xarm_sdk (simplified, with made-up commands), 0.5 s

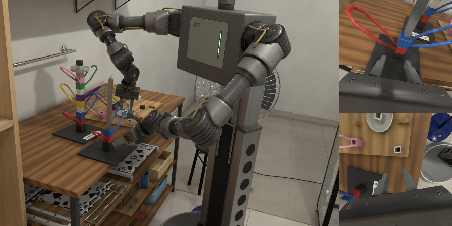R 255 -396 125, -7 -23 -97, -79 60 -9, 37. L 407 -177 72, 45 -66 -60, -83 -55 -1, 50. Base. Camera 1026 981 703, -57 -75 -35, -81 58 8
right.set_servo_cartesian([254.7, -396.4, 125.3, -175.0, -12.8, -128.2])
right.set_gripper_position(287)
left.set_servo_cartesian([406.5, -177.3, 71.6, -178.7, -53.2, -57.5])
left.set_gripper_position(386)
base.move(0.0, 0.0, 0.0)

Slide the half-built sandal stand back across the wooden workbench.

right.set_servo_cartesian([254.5, -396.0, 125.4, -175.0, -12.8, -128.2])
left.set_servo_cartesian([405.4, -183.1, 70.2, -179.5, -54.7, -57.8])
